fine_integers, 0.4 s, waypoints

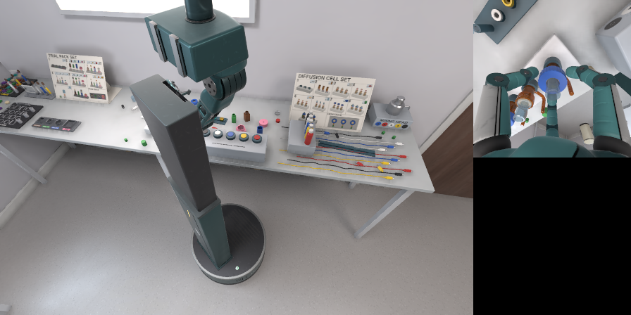R 99 507 124, 0 0 -100, -58 -81 0, 52, tips 0 -34 152, 30 17 153, -30 17 152. Base. Camera -263 -488 986, 38 49 -79, 77 -64 -3
9866,50678,12426,29894,-9570,-46,5206,0,-3423,15212,2998,1731,15261,-2957,1707,15242,0,0,0

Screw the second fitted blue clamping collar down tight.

9918,50767,12389,31059,-4506,-1,5219,0,-3458,15208,3010,1722,15255,-3015,1683,15239,-29,0,0
